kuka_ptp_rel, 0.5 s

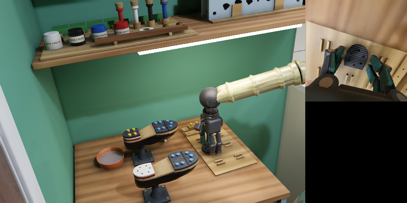R joints 120 25 66 103 -65 -75 -23, 698 16 36, 0 0 -100, 100 3 0, 73. Torso joints 401. Base. Camera -201 464 792, 86 -20 -46, -28 -96 -10

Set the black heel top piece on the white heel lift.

GRIP(56.0)
